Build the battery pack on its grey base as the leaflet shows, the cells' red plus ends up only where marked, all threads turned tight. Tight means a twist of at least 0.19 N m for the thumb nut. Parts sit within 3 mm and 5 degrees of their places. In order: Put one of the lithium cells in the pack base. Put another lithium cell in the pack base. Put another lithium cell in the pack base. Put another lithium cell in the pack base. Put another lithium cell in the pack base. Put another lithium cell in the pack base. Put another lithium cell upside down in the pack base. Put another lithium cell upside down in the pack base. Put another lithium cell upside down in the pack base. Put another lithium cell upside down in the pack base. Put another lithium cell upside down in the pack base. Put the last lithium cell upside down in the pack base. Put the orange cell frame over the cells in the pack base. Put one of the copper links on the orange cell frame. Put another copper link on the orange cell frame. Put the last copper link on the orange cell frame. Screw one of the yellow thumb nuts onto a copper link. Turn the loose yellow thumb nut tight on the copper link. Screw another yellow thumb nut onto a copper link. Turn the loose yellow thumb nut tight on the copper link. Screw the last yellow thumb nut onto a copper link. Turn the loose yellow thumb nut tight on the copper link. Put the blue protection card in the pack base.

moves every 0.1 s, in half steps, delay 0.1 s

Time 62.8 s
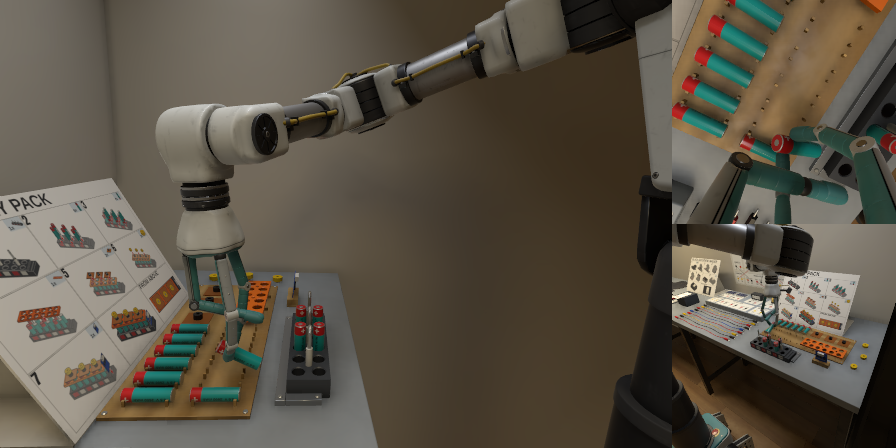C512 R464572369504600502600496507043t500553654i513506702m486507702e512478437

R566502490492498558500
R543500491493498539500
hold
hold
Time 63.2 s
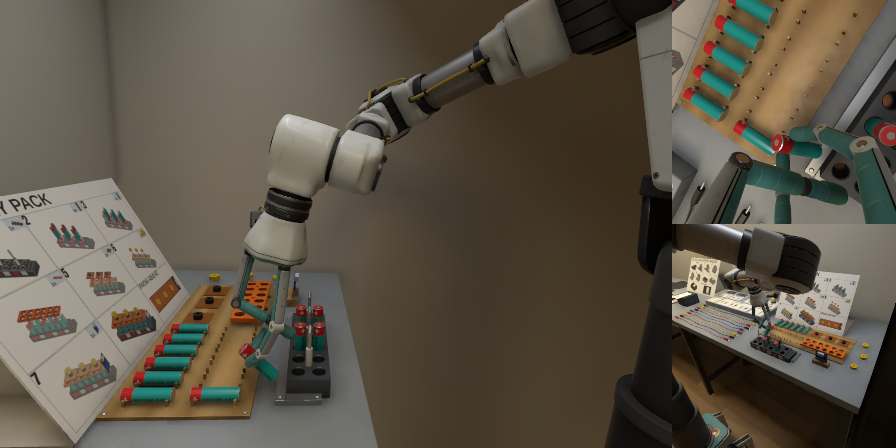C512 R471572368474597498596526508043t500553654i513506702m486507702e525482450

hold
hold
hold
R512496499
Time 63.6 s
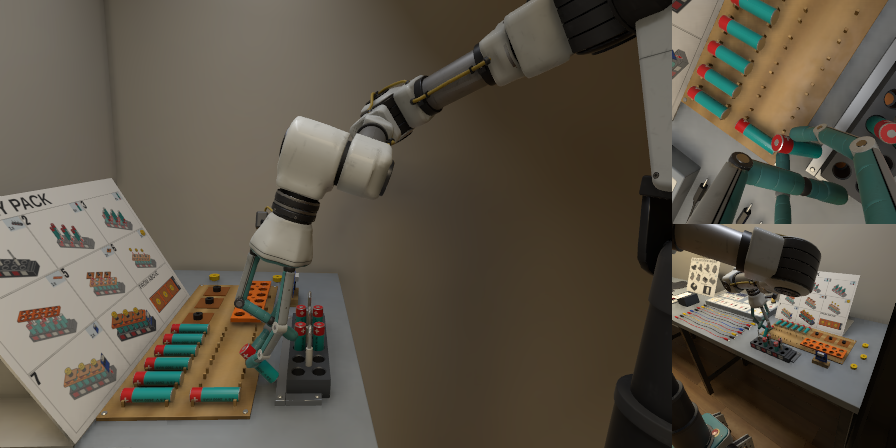C512 R472572367472596498596528508043t500553654i513506702m486507702e527483451

R521496501501500496500
R525492500501500481500
R519486501503500464500
R512482499504500452500
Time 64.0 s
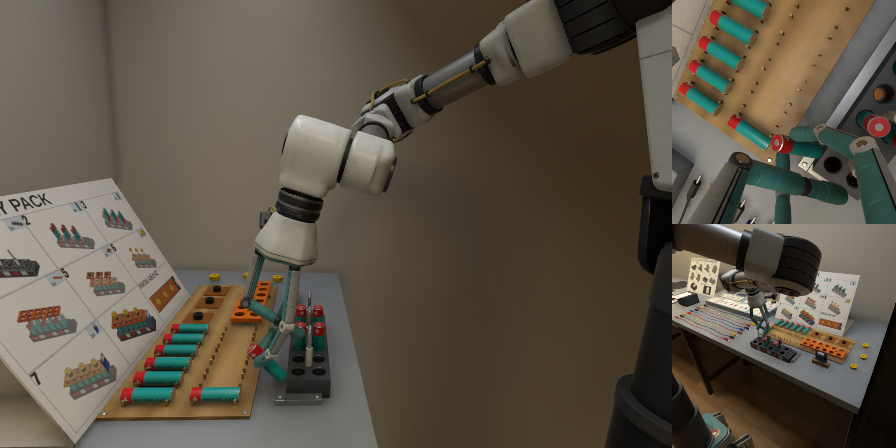C512 R475572368477597498597523508043t500553654i513506702m486507702e527483451

R508482498505500445500
R510484498506500443500
R512486497506500443500
R514490497506500441500
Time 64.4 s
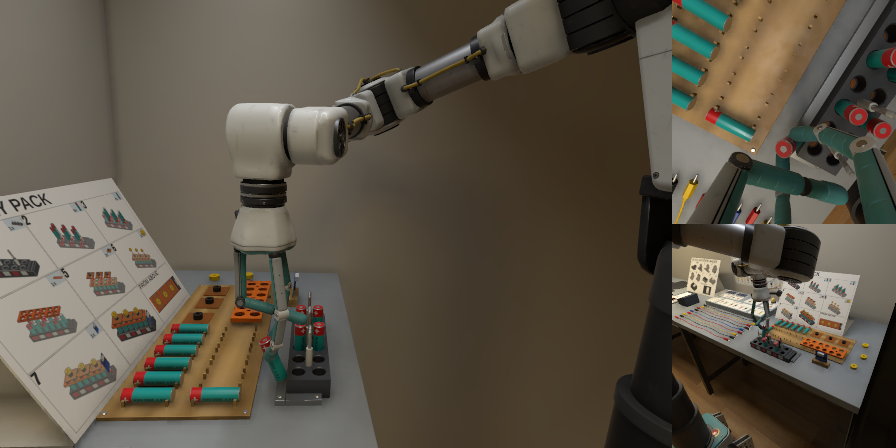C512 R478570369505600501600494508043t500553654i513506702m486507702e520478446

R514490497504500443500
R509476496502500458500
R509458496501500477500
R524442496502508500500
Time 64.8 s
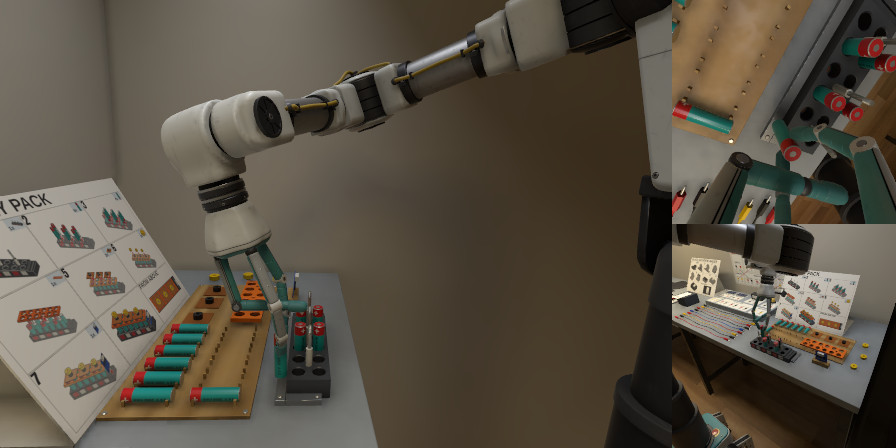C512 R481568368533594502594467508042t500553654i513506702m486507702e512478437

R546438501503516514500
R576454508503530528500e557474581
R596478513500536535500e577480594
R583504510499532529500e571496577
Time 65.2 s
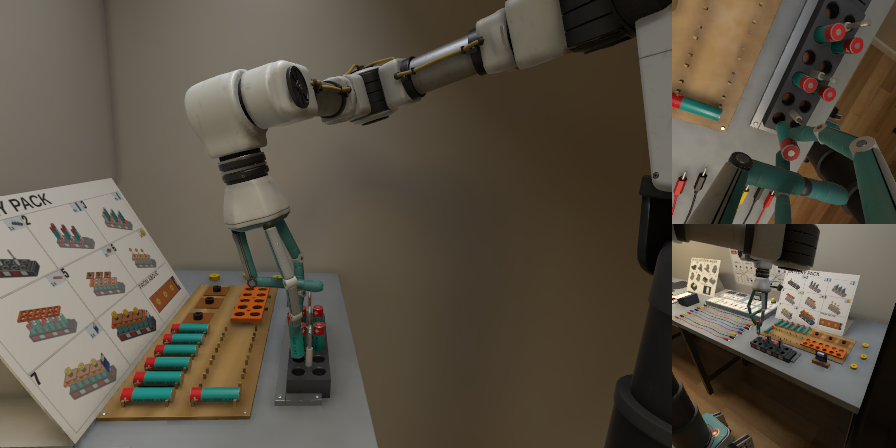C512 R487560369526597501597474498042t500553654i513506702m486507702e515474443

R557522504
R524524498
R507518496
hold
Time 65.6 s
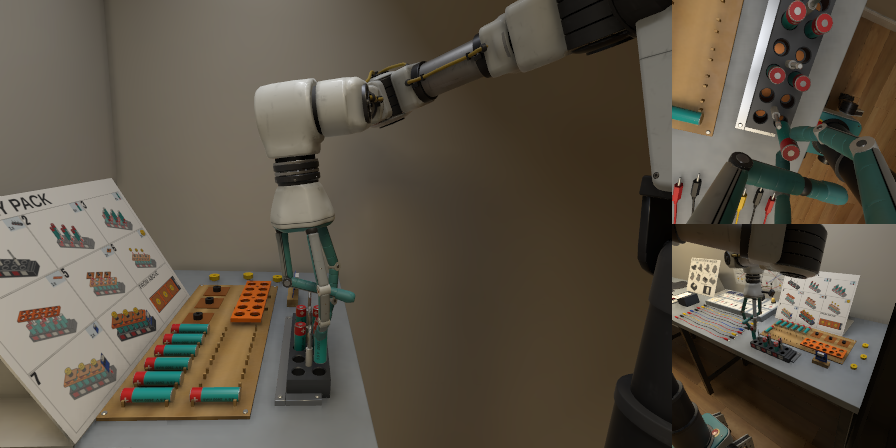C512 R495563370516599498598484487042t500553654i513506702m486507702e523474451

hold
hold
hold
R500504498
R500508500
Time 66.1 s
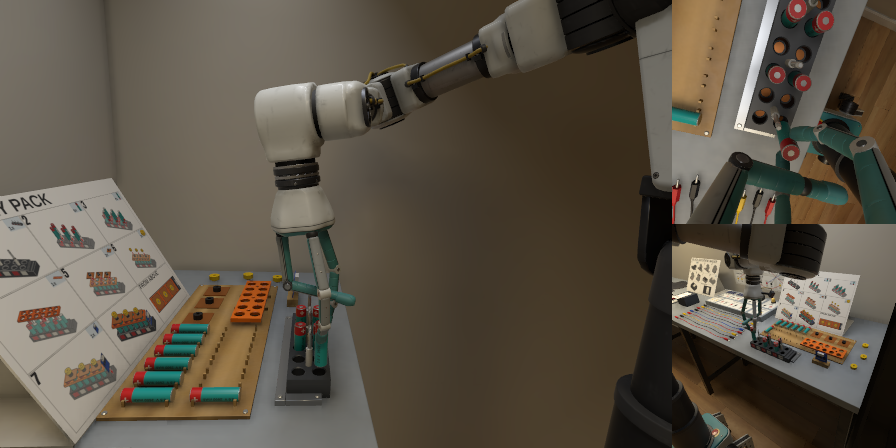C512 R495564370516599498598484487042t500553654i513506702m486507702e524475451

R500510500500500502500
R500510500
R501512498
R501514498
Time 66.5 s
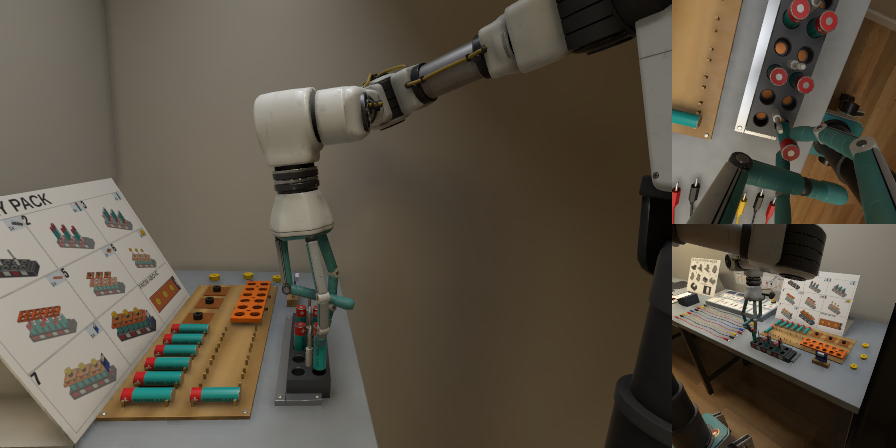C512 R495565370515599498598484487042t500553654i513506702m486507702e524475451

R503520497
R501524498
R502528500
R502528500
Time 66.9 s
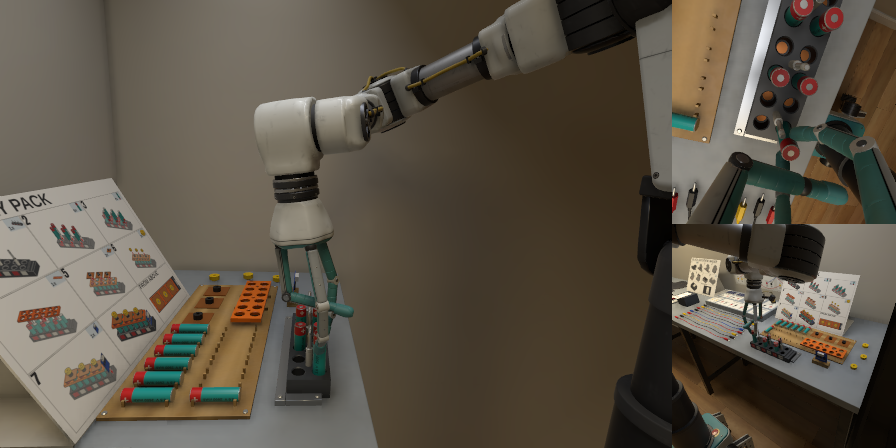C512 R495569370515599498598485487042t500553654i513506702m486507702e524477451

R504520499
hold
hold
hold
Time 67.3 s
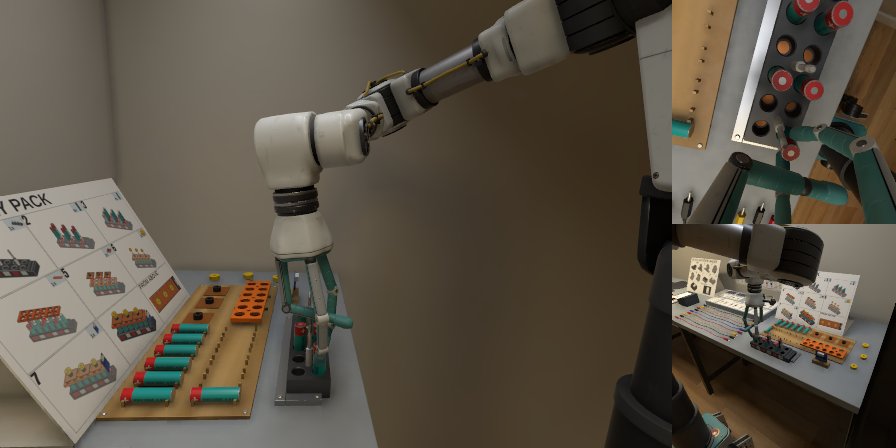C512 R495572370515599498598485487042t500553654i513506702m486507702e524479450

R501498498
hold
Ri506503500m496502500
Ri505503499m495503500
Ri505503499m494504500
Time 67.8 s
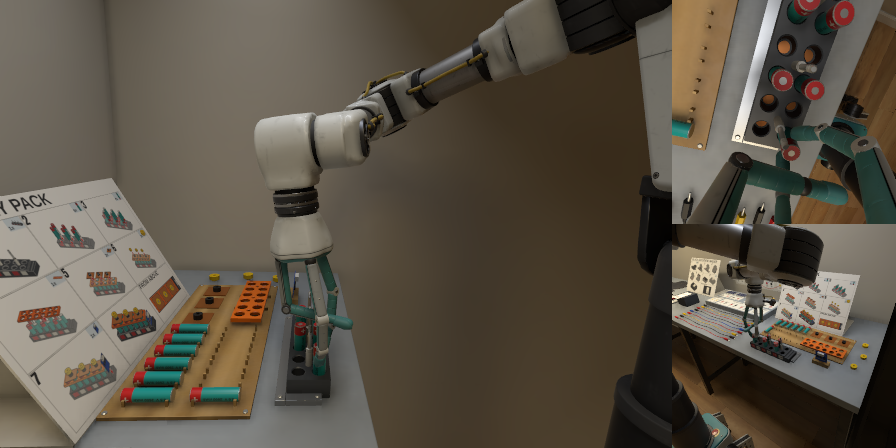C512 R495573370515599498598485487044t500553654i514507702m485507702e524479450

Rm498502499
Ri500501499m501500498
hold
Rm502500499
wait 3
R501476498
R501450498
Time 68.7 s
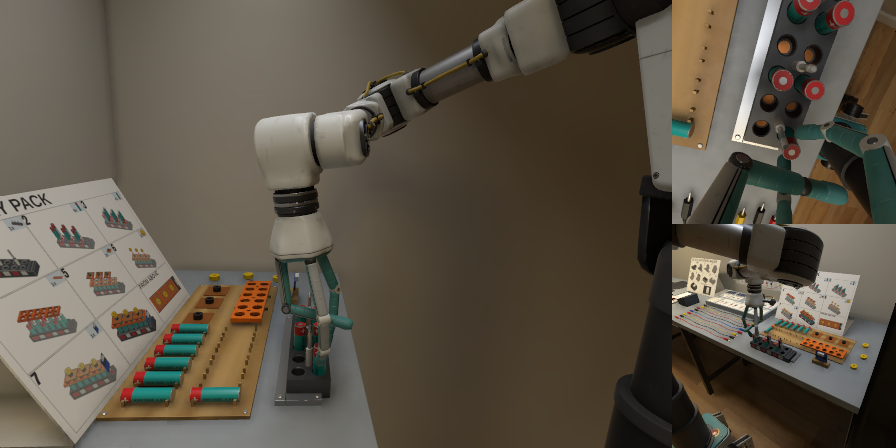C512 R495573370515599498598485487049t500553654i518510700m483510700e524479450

R497414497
R486398495501498498500
R451422483501494489500
R413464472501488481500e435484438
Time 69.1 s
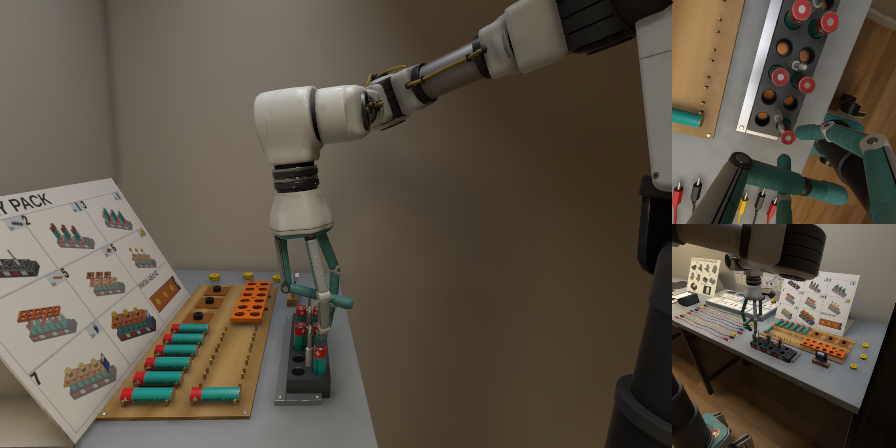C512 R495565370515599498598485487049t500553654i518510700m483510700e524475451

R381502461502484475500e417498405
R368518457500482473500e411506384
R365526455500480473500e413512365
R370532458500482473500
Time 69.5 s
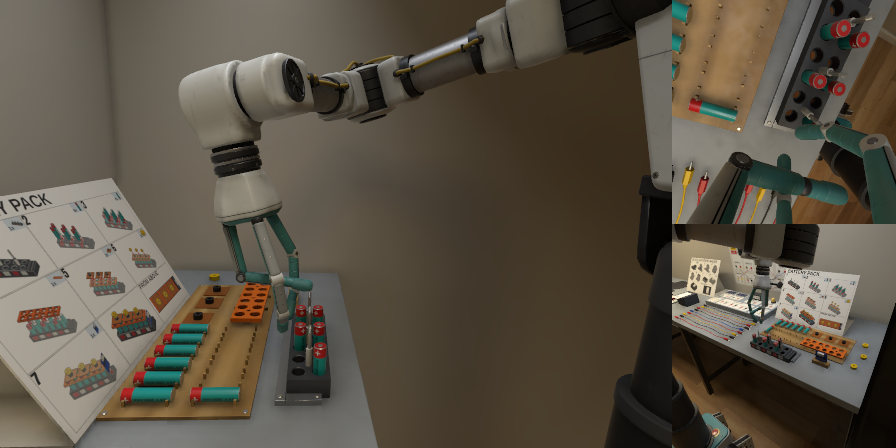C512 R479559366527596500596474494049t500553654i518510700m483510700e512473439

R384552463498482474500
R404572468498484476500
R437578480498488482500
R467570490500492490500
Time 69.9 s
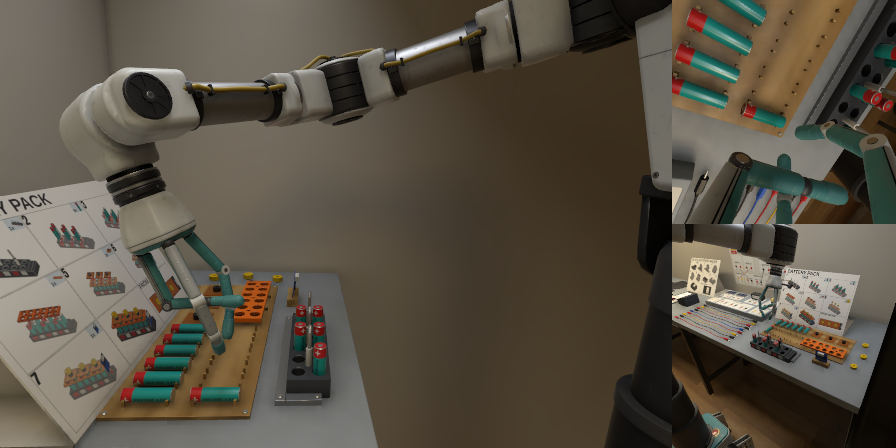C512 R460566360541591502591458504049t500553654i518510700m483510700e500477414

R487548499
R498528500
hold
hold
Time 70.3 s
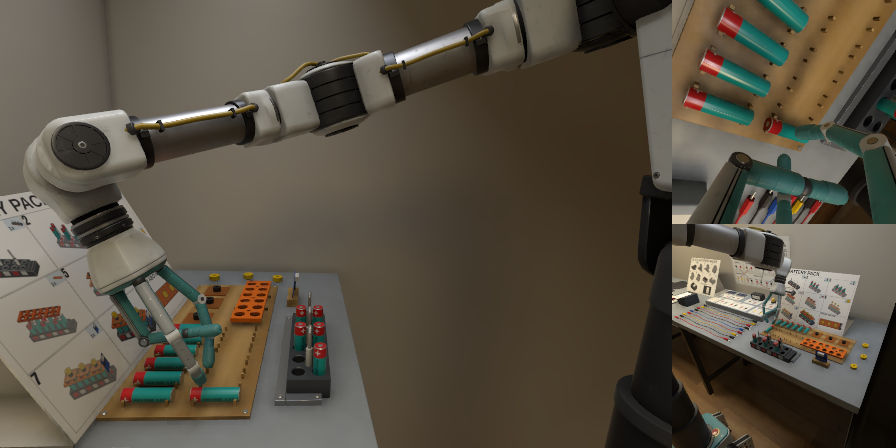C512 R456575358546589503588454508049t500553654i518510700m483510700e498482402

hold
hold
R502512500
R502528500
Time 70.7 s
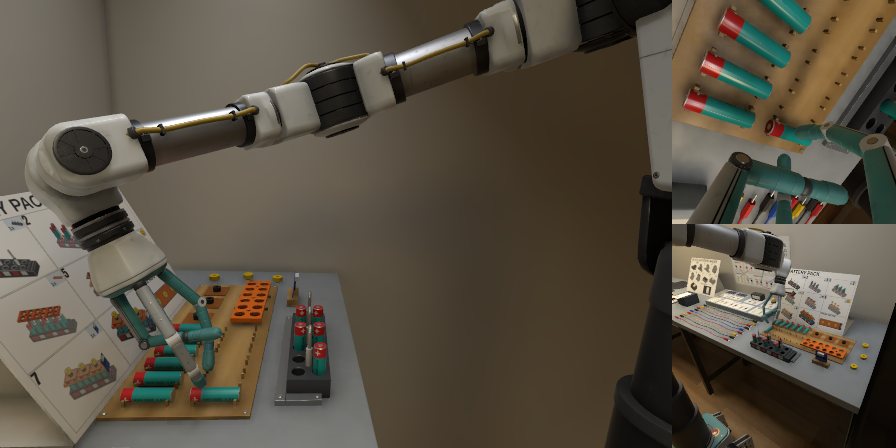C512 R456576358546589504589454508049t500553654i518510700m483510700e498482402

R504540499
R504542499500500502500
R504530499
hold
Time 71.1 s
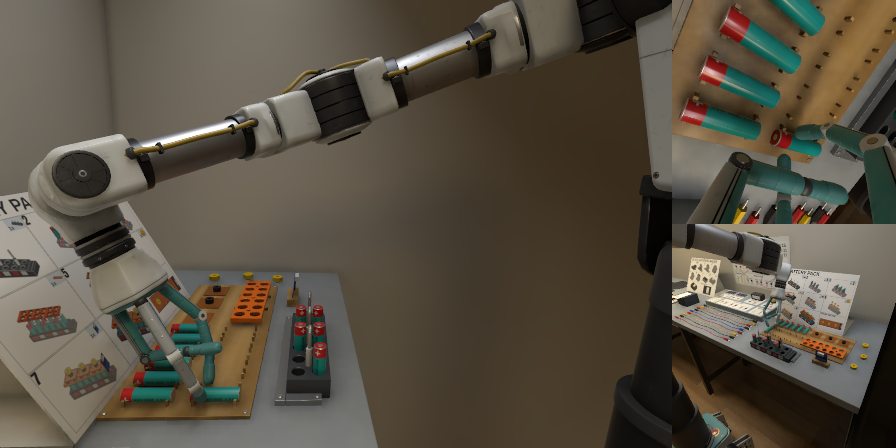C512 R456581359546589504589454508049t500553654i518510700m483510700e499485400

hold
hold
R501498498
hold
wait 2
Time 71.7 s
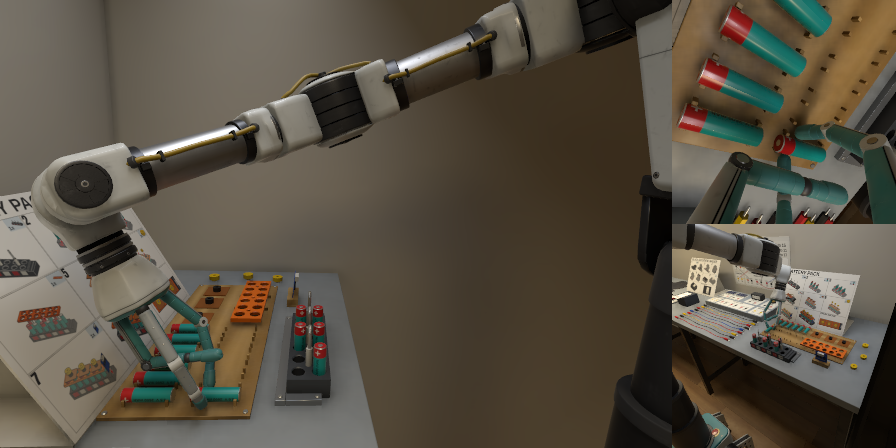C512 R456584359545589504589455507049t500553654i518510700m483510700e499486399

Ri495498501m505497501
hold
Ri494497500m505497500
Ri493496499m507496499
Ri492496498m508496498
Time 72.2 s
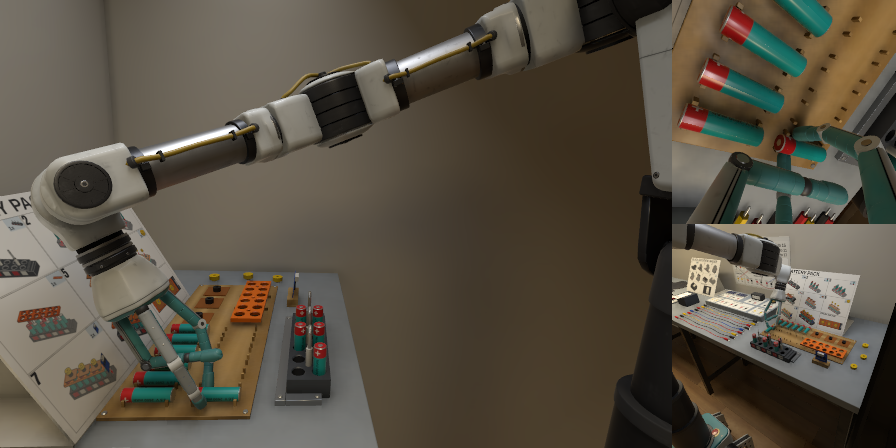C512 R456584359545589504589455507044t500553654i515508701m486508701e499486399

hold
Ri493498498m507498498
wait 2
R504476499
R504454501500500502500e495474528
R514438505499500515500
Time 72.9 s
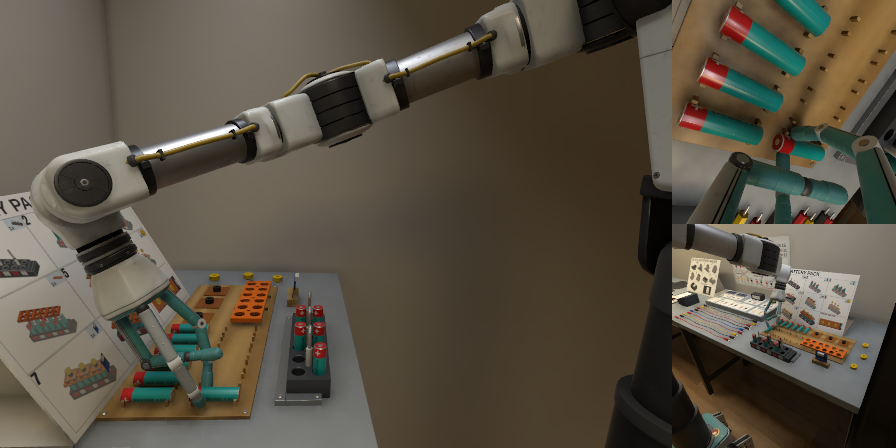C512 R456584359545589504589455507043t500553654i514507701m487506701e499486399

R528436512498500525500
R541442517497500538500
R553454524496500550500
R563466528495500561500
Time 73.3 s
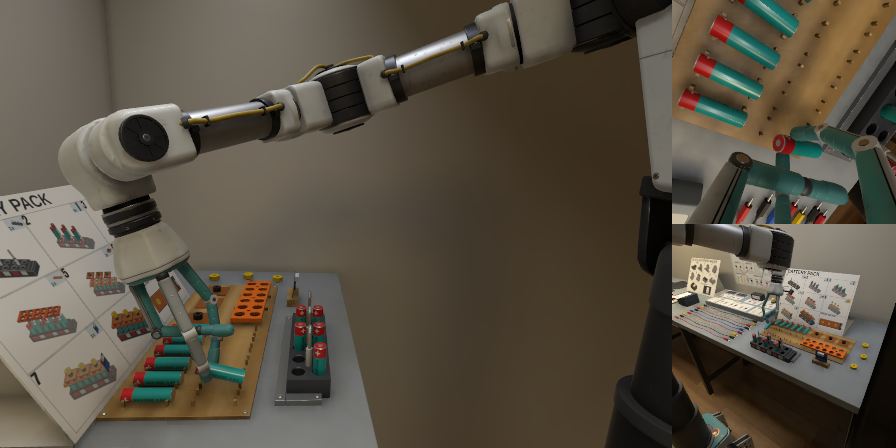C512 R458574361532595504594468508043t500553654i514506701m487506701e501480415

R573480529493500570500
R581492529492500574500
R578500524490500568500
R566502517492498558500
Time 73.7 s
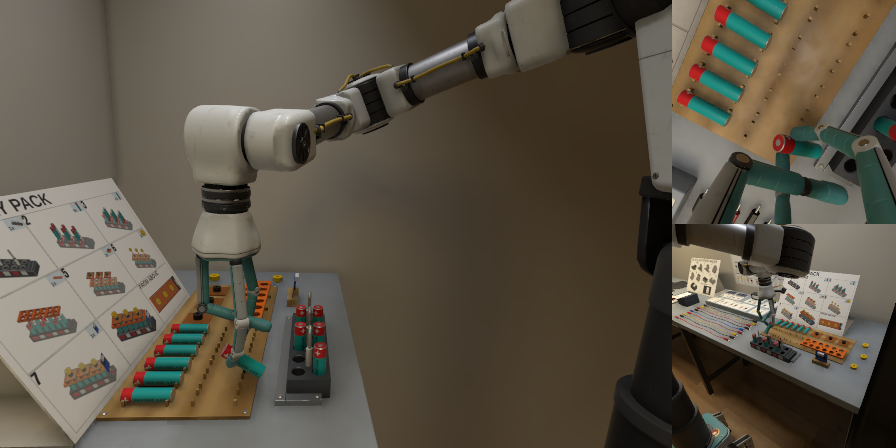C512 R466572366494600502600506508043t500553654i514506701m487506701e514478439

R543500508493498539500
R523498501
R510498498498500509500
hold
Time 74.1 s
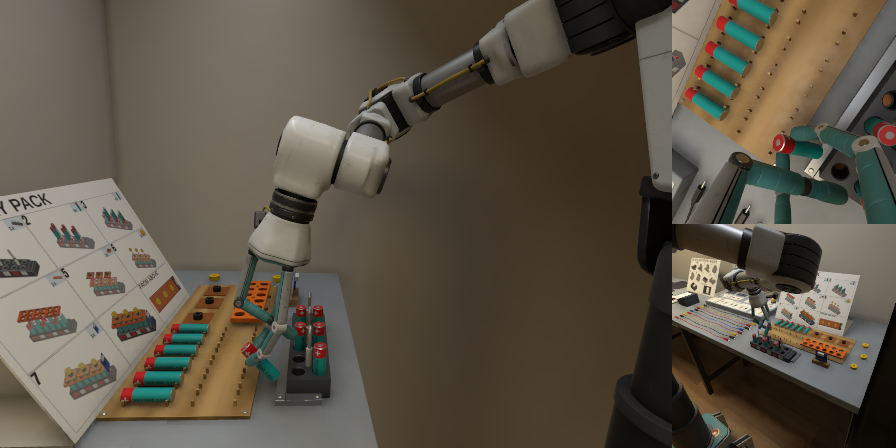C512 R472572368473596498596527508043t500553654i514507701m487506701e526482450

hold
hold
R512496499
R520494499500500498500
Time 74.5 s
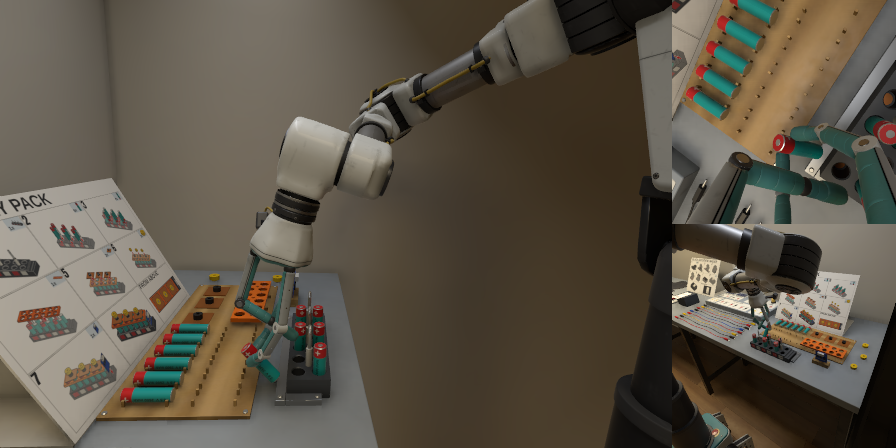C512 R472572368473596498596528508043t500553654i514506701m487506701e526482451

R523488501502500483500
R519484501504500466500
R510482500504500452500
R508482498505498445500
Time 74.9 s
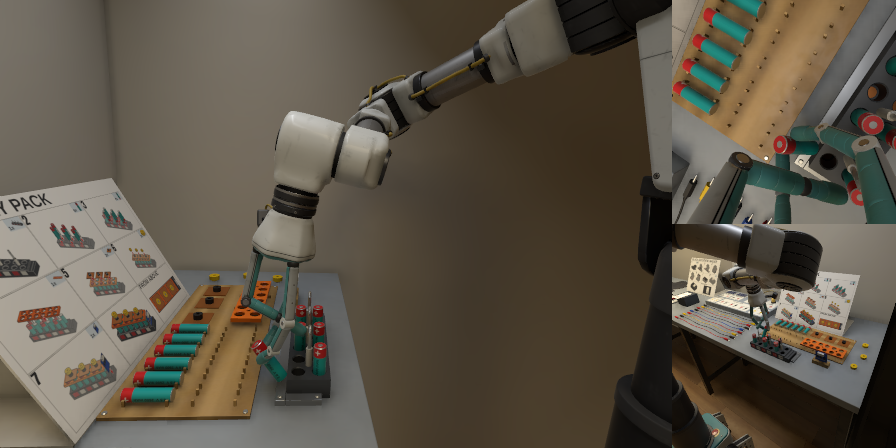C512 R475571368482598499598518508042t500553654i514506701m487506701e525480451

R509484496506498441500
R512486497506500441500
R514490497506500441500
R514490497505500445500e453490444
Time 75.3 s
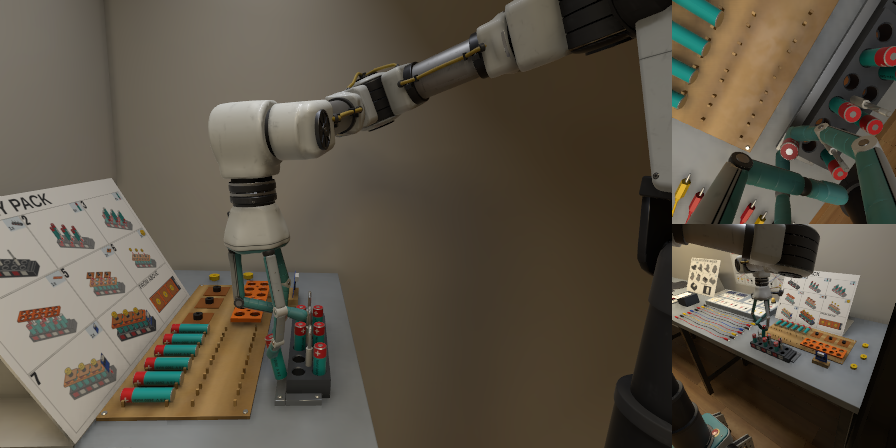C512 R478570369513599501599487508042t500553654i514506701m487506701e517477444

R511474495502498460500
R511458495501494479500
R526460496497470505500
R543470498492446525500
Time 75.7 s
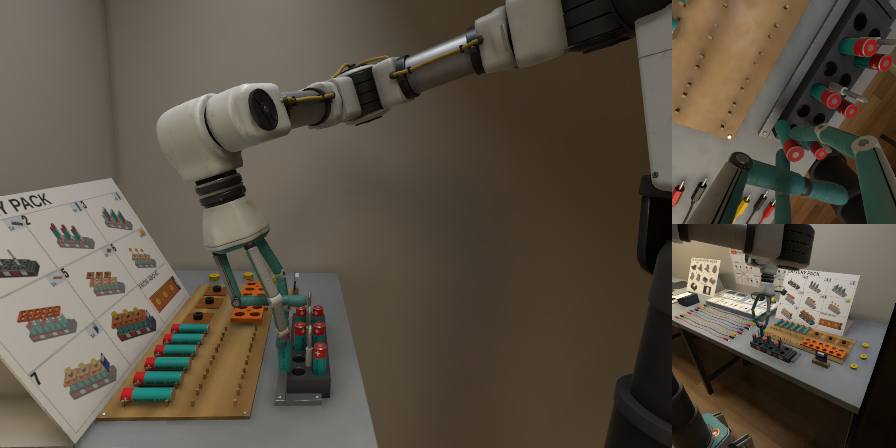C512 R481566368533594503594467510042t500553654i514506701m487506701e511475437

R551486498491436531500
R547492499493442529500
R532496496496460517500
R517498496498476509500
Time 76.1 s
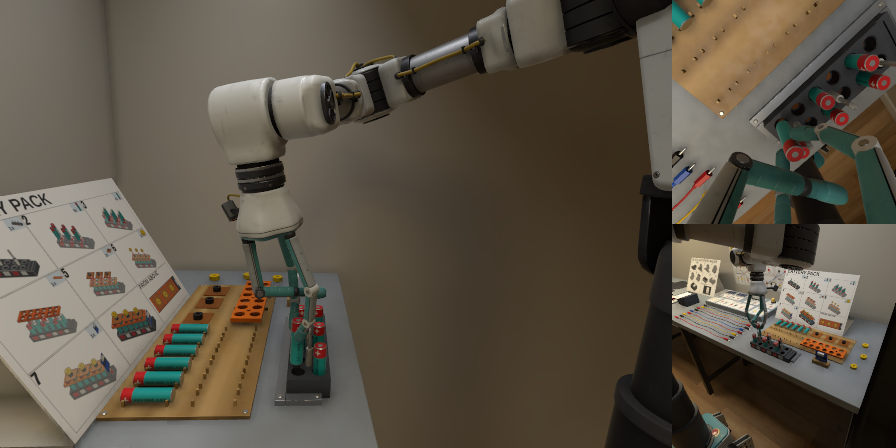C512 R487564369517598507590482540042t500553654i514506701m487506701e515473443

hold
hold
hold
hold
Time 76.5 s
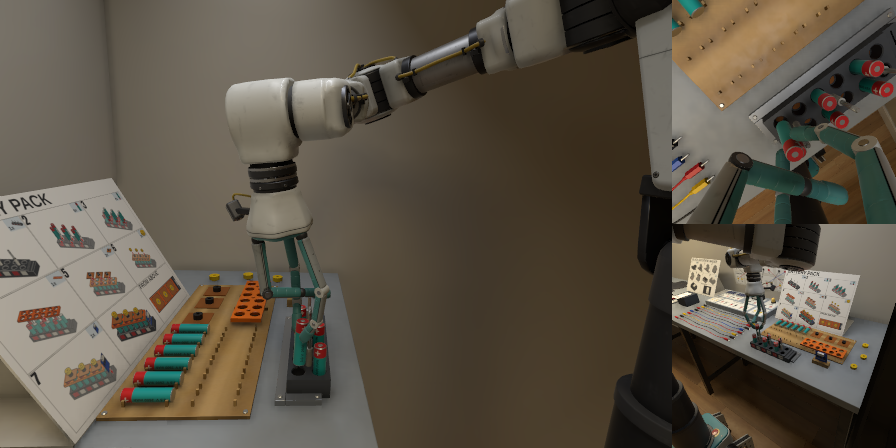C512 R488564368514599508587484546042t500553654i514506701m487506701e516473444

R497504497503500495500
R494510493506500490500
R494514491506500490500
R496512493
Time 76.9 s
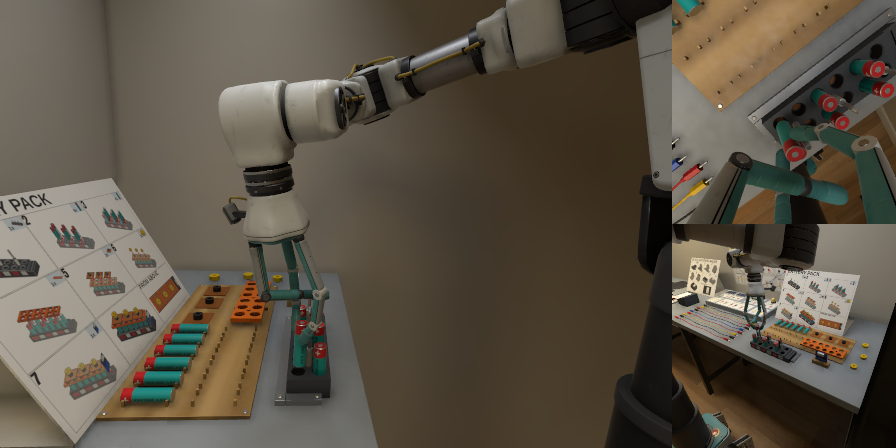C512 R487565368517598509587481546042t500553654i514506701m487506701e515473442

R501512496
R504514499
R503520497
R501524498
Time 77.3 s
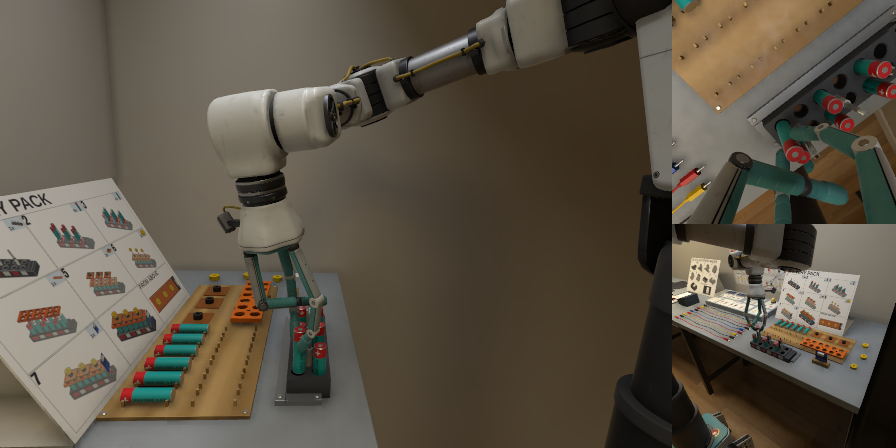C512 R487567368519598510586478546042t500553654i514506701m487506701e513475440

R501528498
R502528500
R502520500
hold
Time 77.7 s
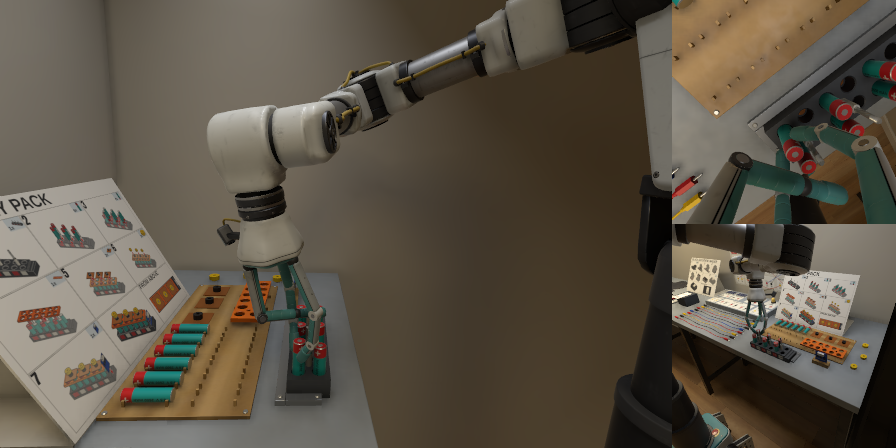C512 R487572368519598510586478546042t500553654i514506701m487506701e513477439

R501502498
hold
hold
Ri503502500m495503500
Ri504503500
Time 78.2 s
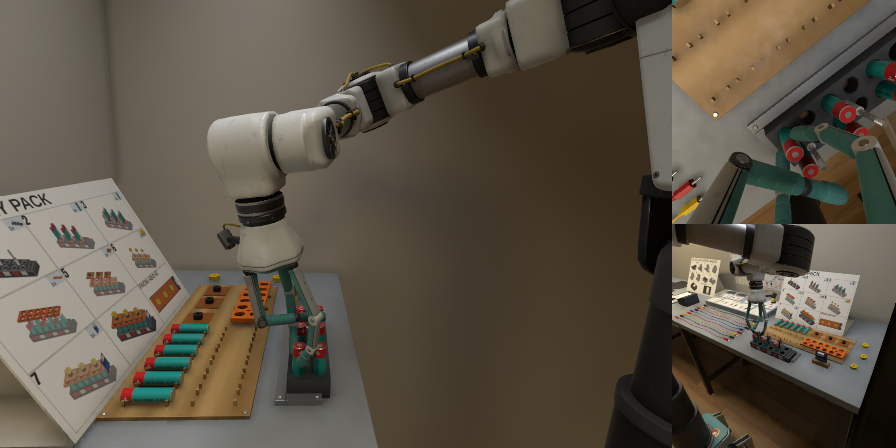C512 R487573368519598510586479546042t500553654i514506701m487506701e513478439

Ri506503500m495503499
Ri502501500
Ri500500499m500501499
Ri498500499
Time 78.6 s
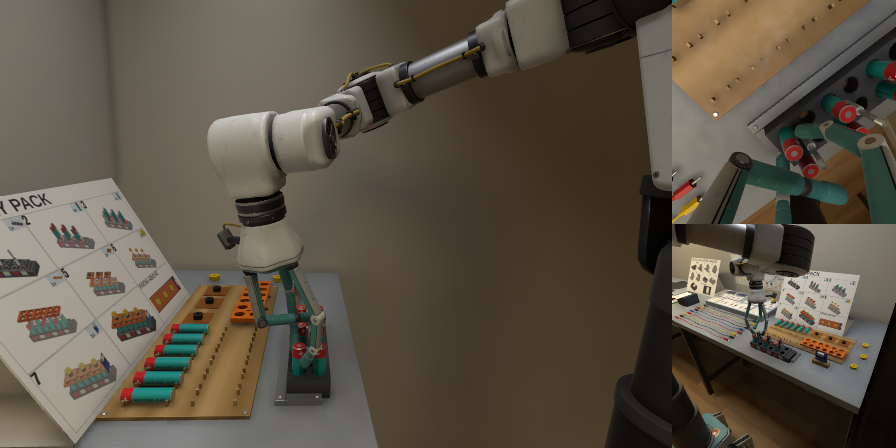C512 R487573368519598510586479546050t500553654i519509701m482509700e513478439

Ri499501499
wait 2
R504474499
R501450498500504500500e496472509
R493422496503516503500
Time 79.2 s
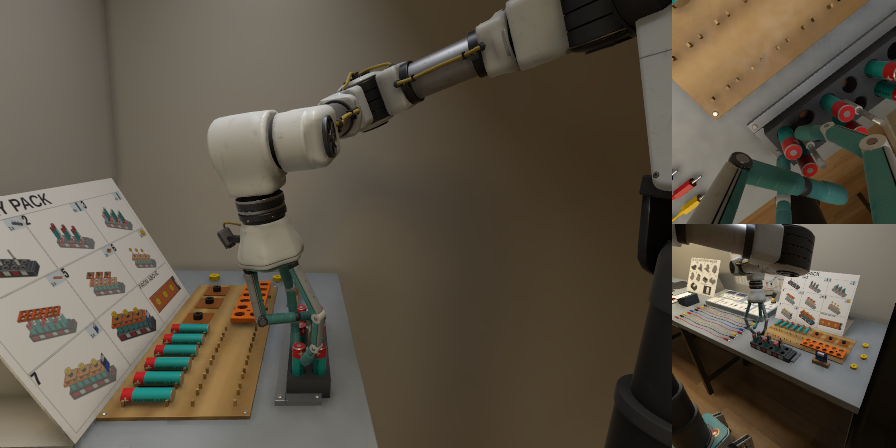C512 R487572368519598510586479546049t500553654i517510700m482510700e513477439

R484416494504534509500
R471434491509566518500
R460462487509596527500
R453488487508620533500
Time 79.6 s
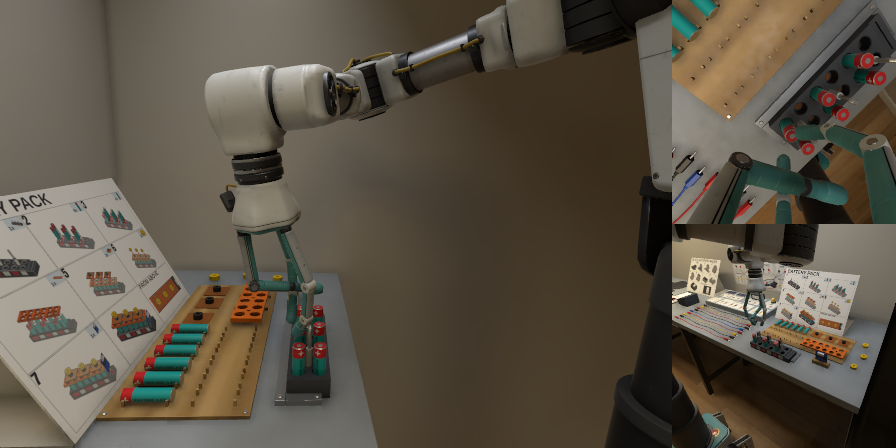C512 R484560367515598509595483526049t500553654i517510700m482510700e513472441

R451500485506632533500
R449504486502636534500
R449504484498636533500
R449504484492636533500e513528503
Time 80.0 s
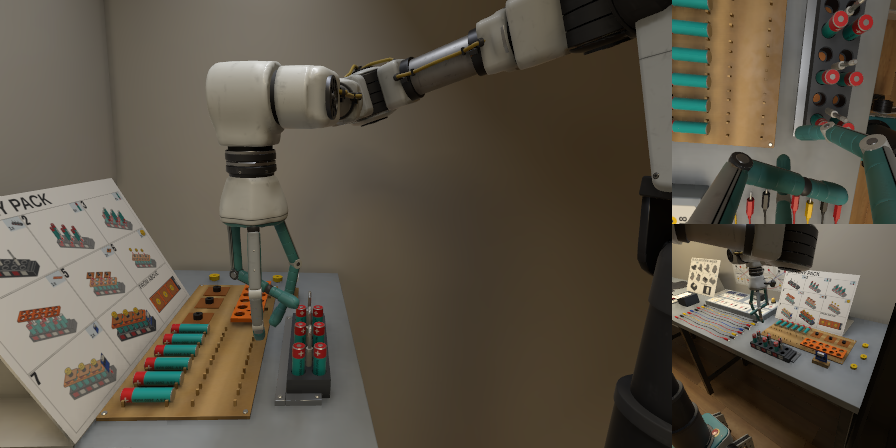C512 R476560365504600507594498466049t500553654i517510700m482510700e514475441

R449504484487636532500e515530502
R449504486481636531500e517532504
R449504484477636531500
R451504483472636530500
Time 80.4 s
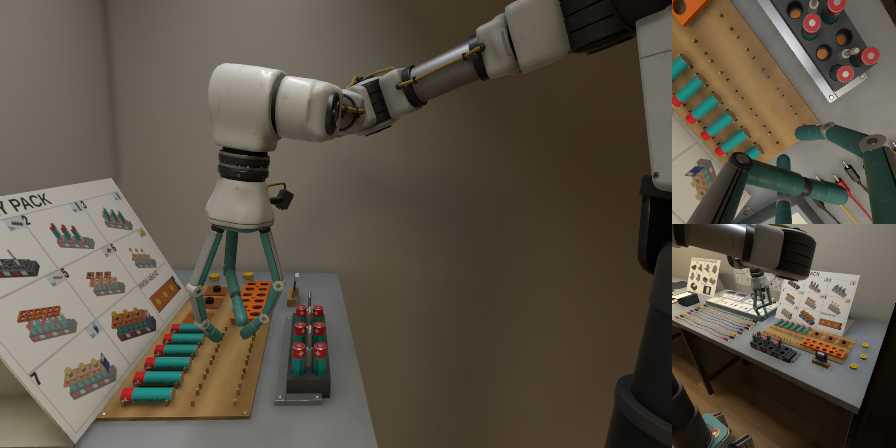C512 R465561363488599503537507407049t500553654i517510700m482510700e516479441

R451506483468636529500
R451510485463634526500
R453516487459632525500
R458526488454630524500
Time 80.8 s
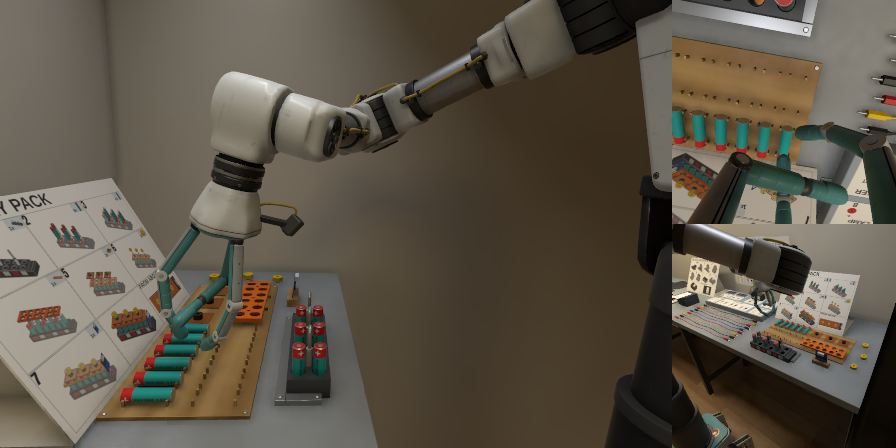C512 R457562360476597500474494404049t500553654i517510700m482510700e519487440

R465536490450630525500
R471546491446628524500e553578491
R477550491444620522500
R484550494455590517500
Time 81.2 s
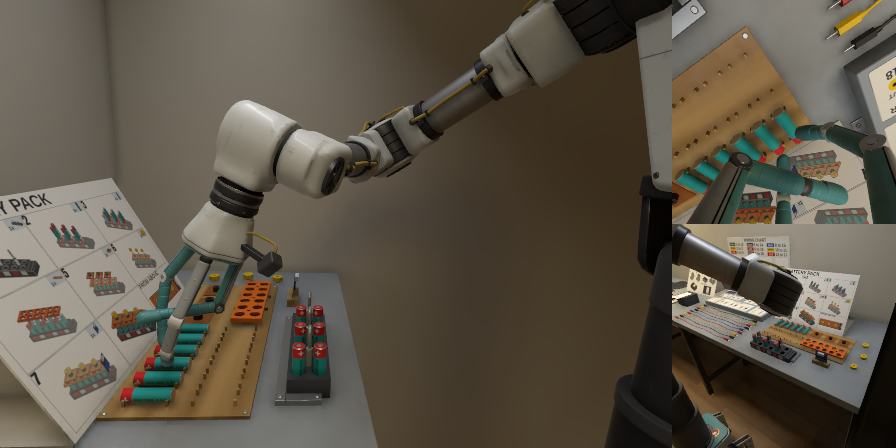C512 R449568359461592497417464456049t500553654i517510700m482510700e525499437

R493548496470558512500
R497534497485528506500
R500520498
hold
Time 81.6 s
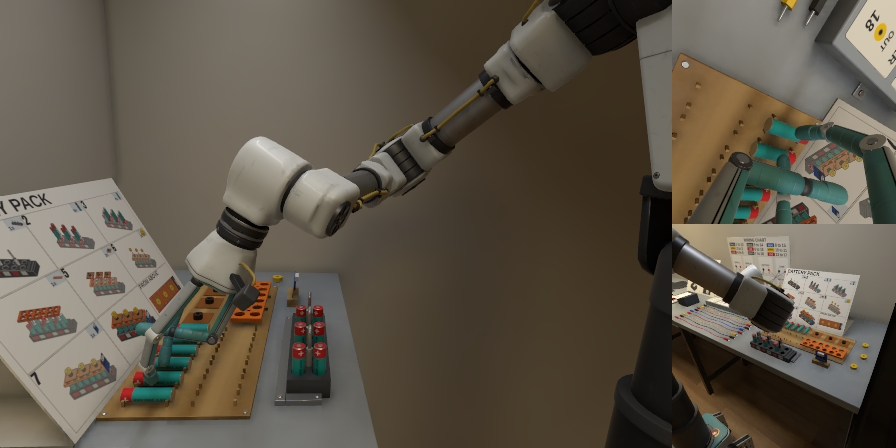C512 R447575358455589496411455491049t500553654i517510700m482510700e532508435

hold
hold
hold
R503514497
R503530497500502500500
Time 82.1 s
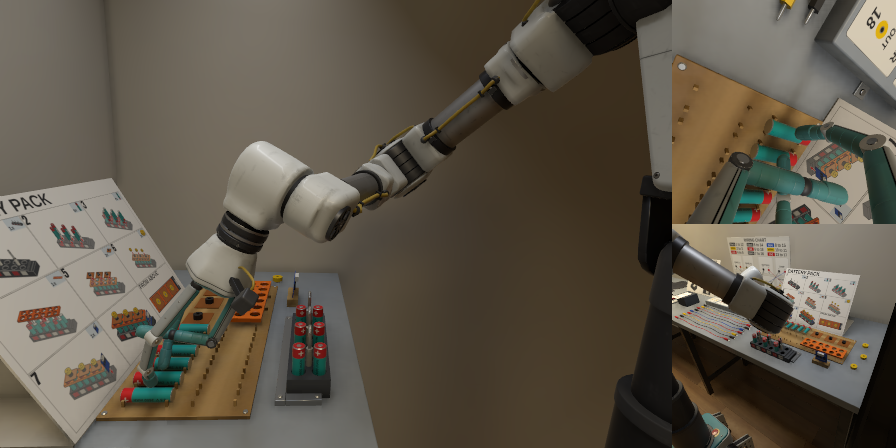C512 R447576358454589496411454493049t500553654i517510700m482510700e532509435

R503544497
R503544495
R503532497502500500500
hold
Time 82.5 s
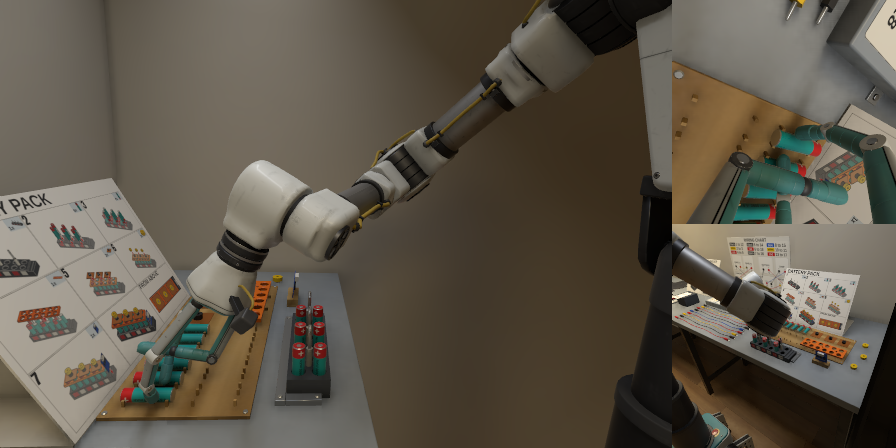C512 R447582358455589496411455494049t500553654i517510700m482510700e533511434

hold
hold
hold
Ri494497500m505497500
Ri495497501m505498501
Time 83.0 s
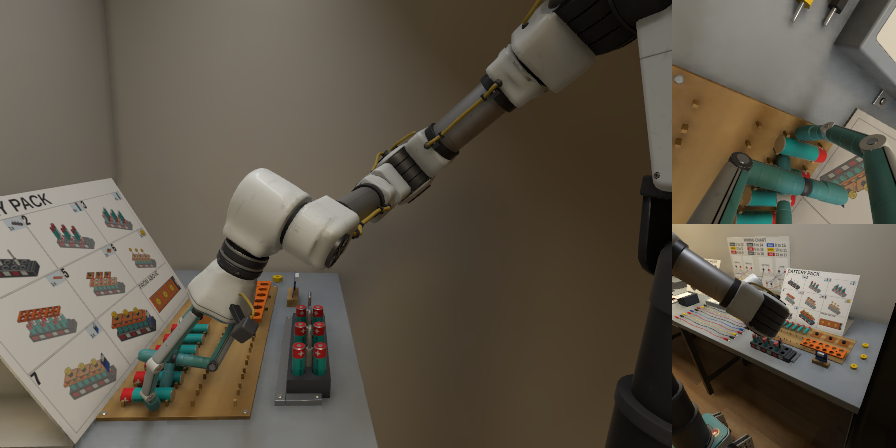C512 R447584358455589497411455493049t500553654i517510700m482510700e533512433

Ri495497500m505498500
Ri494496499m506498500
R501498498i493496499
Rm506498500
hold
Rm507499499
Ri494498498
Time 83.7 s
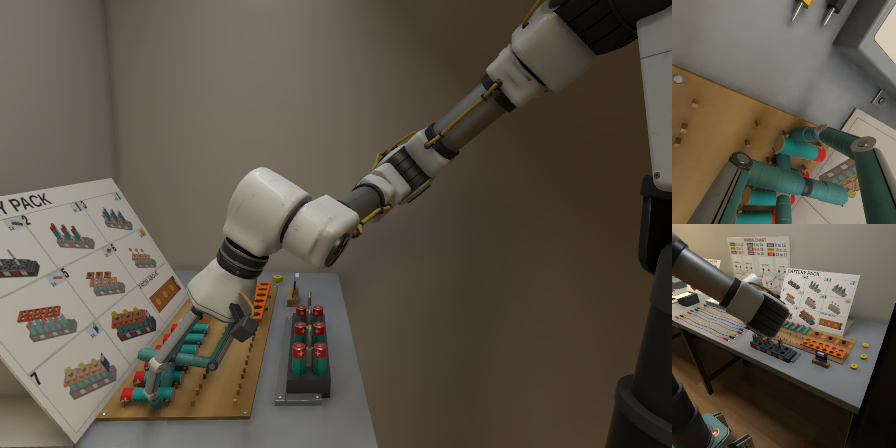C512 R447584358455589497411455493043t500553654i513507702m486507702e533512433

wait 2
R501476498
R502454500502496500500
R507434504515472501500e481458530
R517430510529442499500
